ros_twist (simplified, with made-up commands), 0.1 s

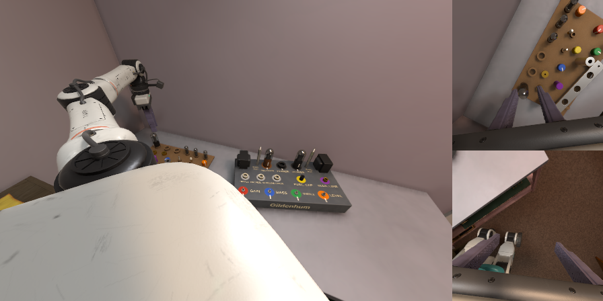R 330 -260 1093, 0 0 -100, 0 -100 0, 128. L 100 817 946, 1 -1 -100, -17 -99 1, 44. Base. Head 62 40. Camera 110 75 1336, 36 68 -64, 88 -47 0

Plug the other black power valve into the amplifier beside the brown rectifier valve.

right_twist: {linear: {x: 0.000, y: 0.000, z: 0.000}, angular: {x: 0.00, y: 0.00, z: 0.00}}
right_gripper: {position: 0.128}
left_twist: {linear: {x: -0.035, y: 0.035, z: -0.058}, angular: {x: -0.05, y: 0.03, z: 0.46}}
left_gripper: {position: 0.044}
cmd_vel: {linear: {x: 0.000, y: 0.000}, angular: {z: 0.00}}
head: {pan: 0.00, tilt: 0.00}
